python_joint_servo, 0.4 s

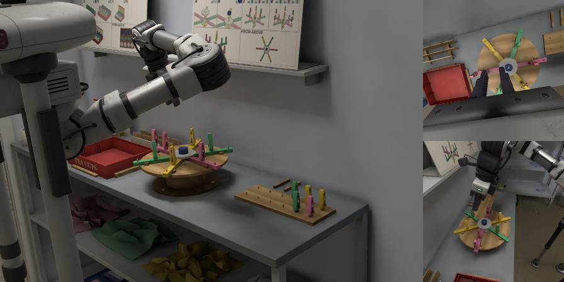R joints 44 108 -72 119 -84 92 80, 675 137 251, 32 0 -95, -2 -100 -1, 26. Torso joints 609. Base. Camera -351 -1126 642, 65 70 -31, 71 -70 -7
arm.servo_j([0.759, 1.891, -1.265, 2.077, -1.458, 1.605, 1.390])
arm.gripper.move(0.026)
torso.move(0.609)
base.move(0.000, 0.000, 0.000)

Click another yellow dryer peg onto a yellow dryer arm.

arm.servo_j([1.096, 1.815, -1.166, 2.154, -1.523, 1.578, 1.132])
torso.move(0.608)
